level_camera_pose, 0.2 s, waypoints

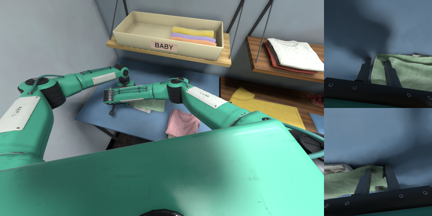R -255 672 428, 12 91 39, -98 6 18, 32. L -245 673 513, 4 99 -10, 99 -5 -16, 30. Base. Camera 688, 0 87 50, 100 0 0
R436668357512591539402506518032 L439668378504599490599495484030 B500500500

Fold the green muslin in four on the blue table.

R436669357513591539402507517024 L439669378504599490599494484023
